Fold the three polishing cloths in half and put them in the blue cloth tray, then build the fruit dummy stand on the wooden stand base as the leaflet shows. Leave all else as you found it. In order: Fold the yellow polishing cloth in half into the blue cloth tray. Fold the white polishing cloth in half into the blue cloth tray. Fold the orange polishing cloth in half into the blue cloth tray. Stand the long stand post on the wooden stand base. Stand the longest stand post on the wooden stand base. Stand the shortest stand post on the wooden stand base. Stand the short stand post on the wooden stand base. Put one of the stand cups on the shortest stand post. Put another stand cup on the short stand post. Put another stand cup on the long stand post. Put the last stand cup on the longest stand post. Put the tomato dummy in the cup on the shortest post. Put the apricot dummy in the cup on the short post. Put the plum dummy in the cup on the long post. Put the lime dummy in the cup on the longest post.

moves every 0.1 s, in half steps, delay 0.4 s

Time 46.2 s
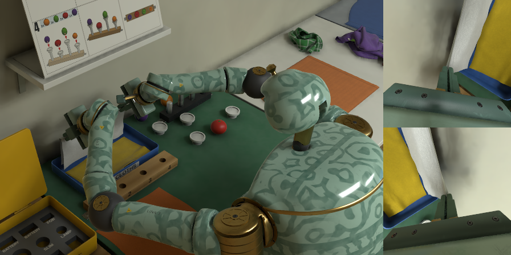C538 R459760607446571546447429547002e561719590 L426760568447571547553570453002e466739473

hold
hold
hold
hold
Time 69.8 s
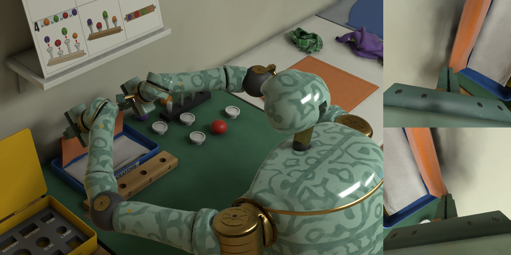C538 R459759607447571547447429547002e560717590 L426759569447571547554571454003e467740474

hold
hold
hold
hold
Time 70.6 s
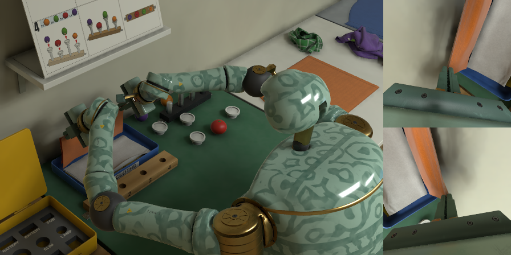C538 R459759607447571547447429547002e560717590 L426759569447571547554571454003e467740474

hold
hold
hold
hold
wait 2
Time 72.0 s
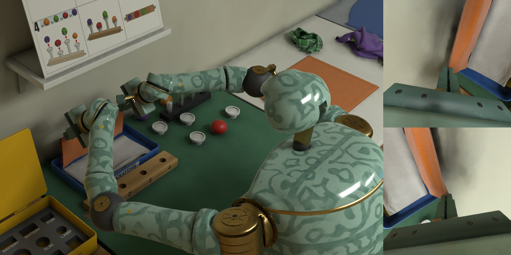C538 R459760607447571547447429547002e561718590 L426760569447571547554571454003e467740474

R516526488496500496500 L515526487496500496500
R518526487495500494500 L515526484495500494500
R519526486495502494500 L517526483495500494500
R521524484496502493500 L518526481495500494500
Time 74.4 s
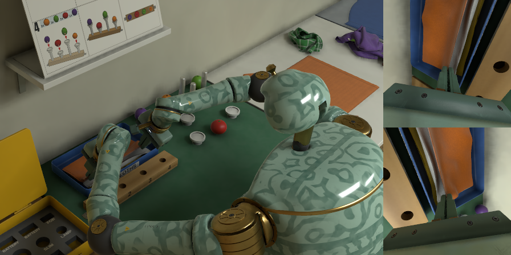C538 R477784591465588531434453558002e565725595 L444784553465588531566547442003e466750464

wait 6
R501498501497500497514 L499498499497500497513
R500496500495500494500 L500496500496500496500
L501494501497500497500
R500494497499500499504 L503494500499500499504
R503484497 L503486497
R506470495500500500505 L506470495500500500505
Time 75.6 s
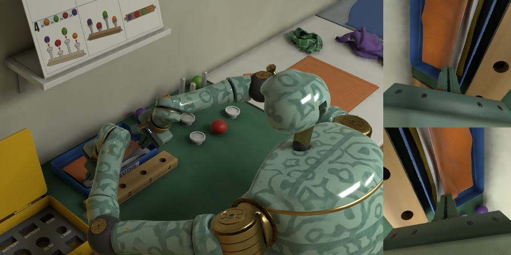C538 R477784592465589531434454559016e566725595 L444784553466589530567546441003e466750465

R512446489497500497500 L512446489497500497500
R516432485496500496500 L516432485496500496500
R513450488496500496500 L512450489496500496500
hold
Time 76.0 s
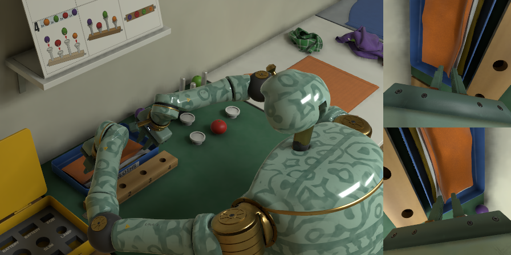C538 R477783591467590529433456560020e565724594 L444783553467590529567544440020e466748466

L503500500
hold
R504494499500500500503 L503494497501500501510
R517484493499500499500 L515484490504500496500
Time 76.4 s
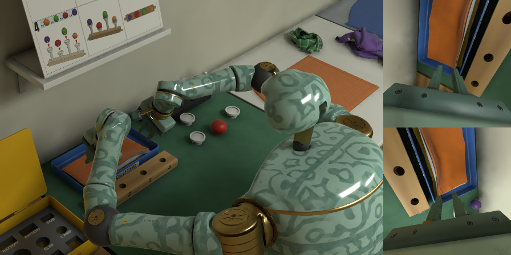C538 R480772589469591527432459561025e566717595 L446772550469591527568541440025e464742466

R532472488496500496505 L528472478509500492519
R545462481492500491500 L540460470512500487500
R554456479488500487504 L547456466517502483518
R558456481487500485500 L555458465520502480500
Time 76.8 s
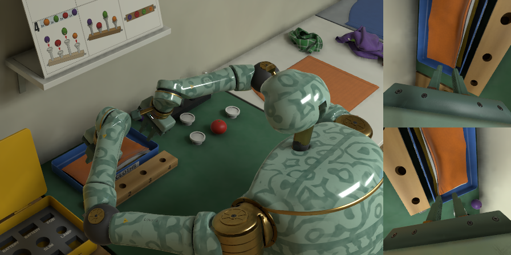C538 R480772589470591527431460561027e566717595 L446772550470591527569541440034e464742466

R559458485488502487500 L559466464520502477509
R558462494489506488500 L563476466520502477500
R555470502489508491503 L566488469521502476509
R552474507491510492500 L568498472523502474500
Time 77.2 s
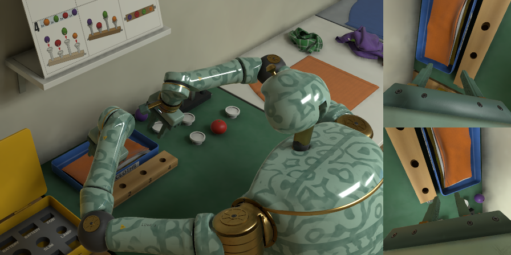C538 R489765586475594522429467562036e571711598 L454764545477591535572540443071e462740457

R552478510493512493500 L570506473523502474508
R550478512492512491500 L570506473524502476500
R549478510491510492503 L570506473524504476509
R546478510491510492500 L565506474521504476500e523536442
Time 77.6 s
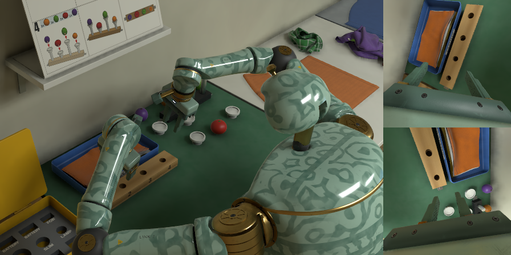C538 R501757584483597515429477567039e578706601 L467759537492587549577537448089e461742445

R543482510492510494500 L561504475521502476503e524534446
R536486508495508494500 L549504480517502483500
R527488506496504496500 L539504484511502488500
R514492504 L522500491
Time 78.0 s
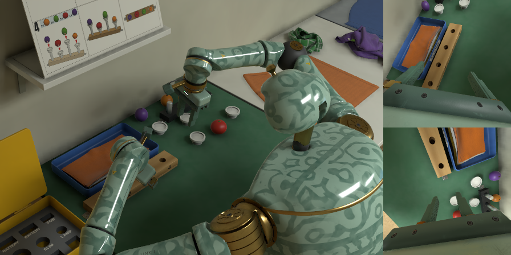C538 R511752587489599510434485574042e586703605 L481761532507577563582531452106e464748432

hold
R501500499
hold
L503500500 B500500501
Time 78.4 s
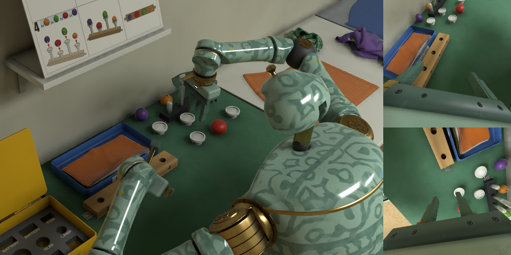C538 R519749589493600506438491578042e592702606 L492761527517568571585526455109e468754423

B501498508
B502494521
B504490537
B506486551
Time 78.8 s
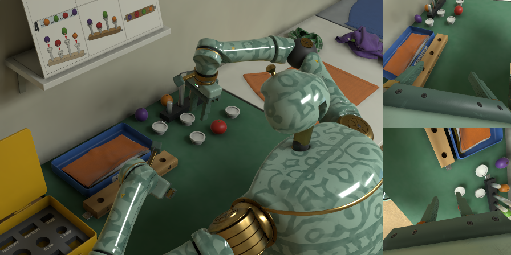C538 R519749589493600506438491578042e592702607 L493761527518567572586525455109e468754422

B507483561
B508482569
B509481573
B509480573
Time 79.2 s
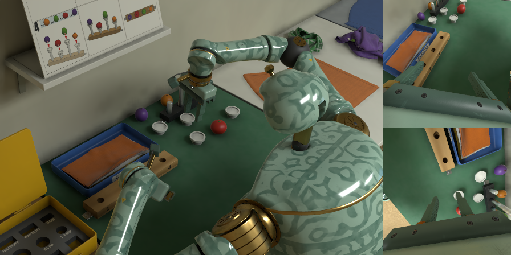C538 R513749586493600505433491574042e585702608 L491762523514567573588525460109e472754417

B508481569
B507484561
B506487551
B505490539
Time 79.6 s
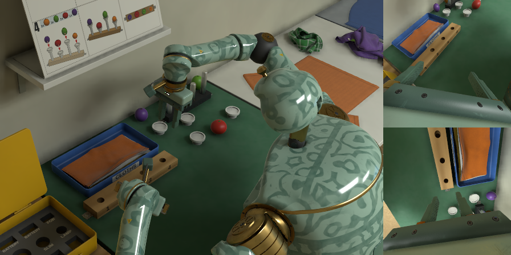C538 R494749575492600504420491559042e560702611 L484762509499567574594525478109e487754401

B503493523
hold
hold
hold
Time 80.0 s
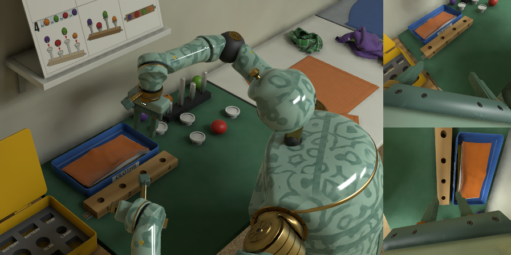C538 R479749562492600502410491544042e537702609 L481762494486567573597525495109e504754390

hold
hold
hold
hold
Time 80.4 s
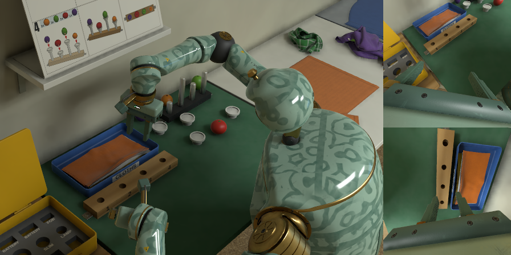C538 R476749559492600502409491540042e532702608 L481762492483567572597525499109e508754388

R517498519500502500500
R536498540500504500500
R548498557499508499500
R550498560500510497500
R553498563500510497500
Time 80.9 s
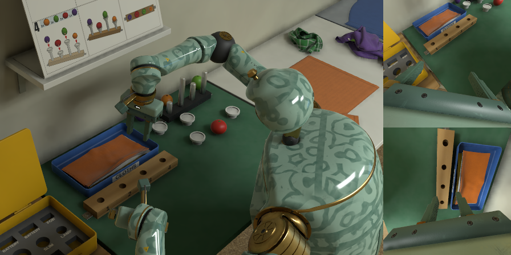C538 R476749559492600502409491540042e532702608 L481762492483567572597525499109e507754388

R558498566499510496500
R561498572499512496500
R561498572502512496500
R561500572502510496500
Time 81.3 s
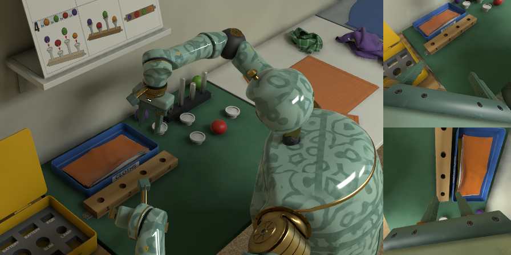C538 R485749569492600502411492545042e542702617 L481762492483567572597525499109e508754388

R559498573499510496500
R555498574499510496500
R552500577502510496500
R548502578502508496500
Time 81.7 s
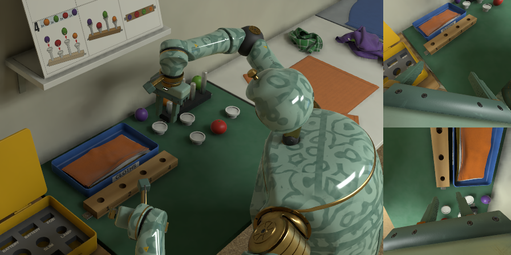C538 R497749584494600502415494552042e557704626 L481762492483567572597525499109e508754388

R540500582500508497500
R533500586
R529502587500504497500
R527502588500504497500
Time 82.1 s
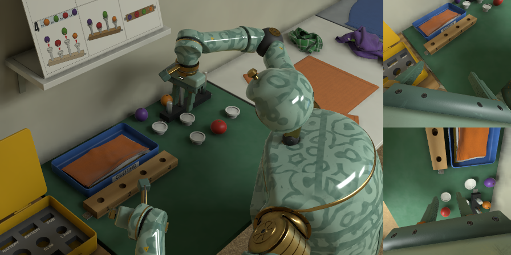C538 R508749600496600502418496558042e573708632 L481762492483567572597525499109e508754388

R526504589500504497500
R524504591500504500500
R523502592500504500500
R523502592500504497500
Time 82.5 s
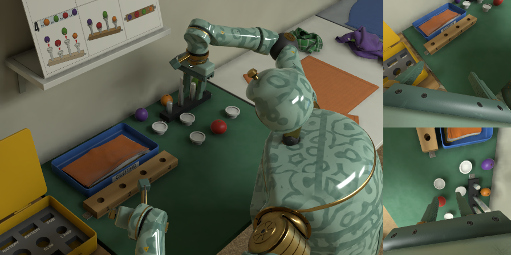C538 R516750617498600501421497561042e585713634 L481762492483567572597525499109e508754388

R521504591500504497500
R520508589501504499500
R519510590501504499500
R515514586
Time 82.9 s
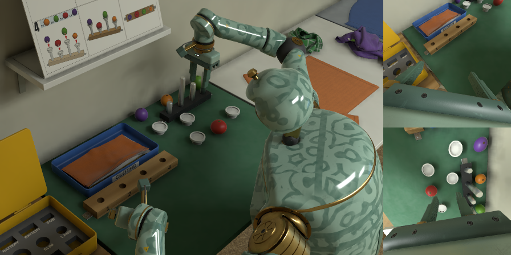C538 R521750636498600500423498564042e591716634 L481762492483567572597525499109e508754388

R509520580
R506526570
R505530560
R503532546
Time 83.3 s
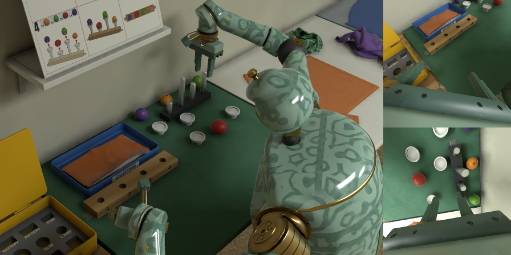C538 R525752655499600499425500566042e592717634 L481762492483567572597525499109e508754388

R499530533
R499518517
hold
hold
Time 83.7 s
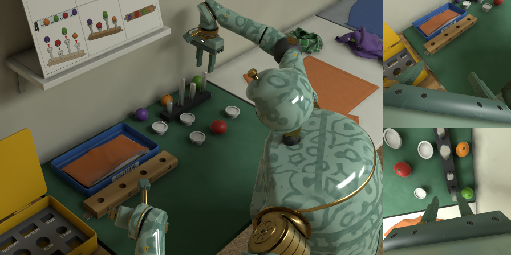C538 R526758670500600499425500566042e588716634 L481762492483567572597525499109e508754388

hold
R503506503
R504512507500502500497
R505520509
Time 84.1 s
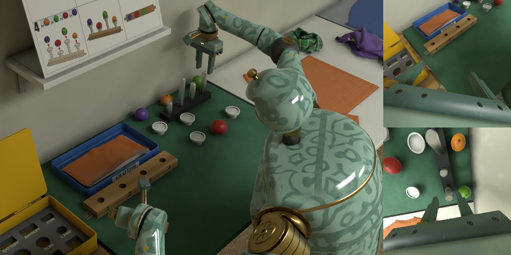C538 R526762675500600500425500566042e586717634 L481762492483567572597525499109e507754388

R504526507500500500496
R504532502
R503532500
R501524499
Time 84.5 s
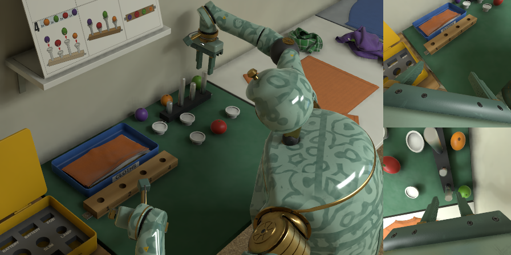C538 R527763675500600500425500566039e586717634 L481762492483567572597525499109e507754388

R500514500
R500506500
hold
hold
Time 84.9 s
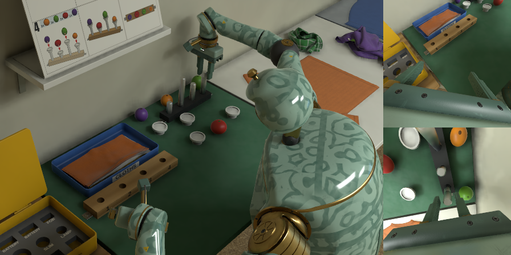C538 R527770676500600500425500566035e586719634 L481762492483567572597525499109e507754388

R501498499500500500488
hold
hold
hold
